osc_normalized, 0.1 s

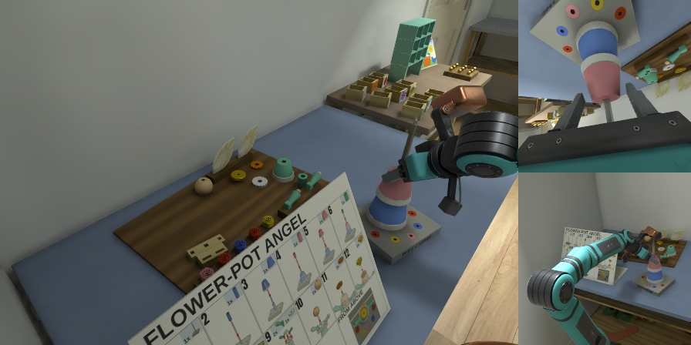R 517 -25 161, 58 -34 -74, 50 87 0, 71. Base. Camera 309 607 586, 59 -56 -58, -68 -73 1

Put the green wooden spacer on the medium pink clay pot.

[-0.028, 0.043, 0.073, 0.015, 0.031, 0.007, -0.29, 0.000, 0.000, 0.000]
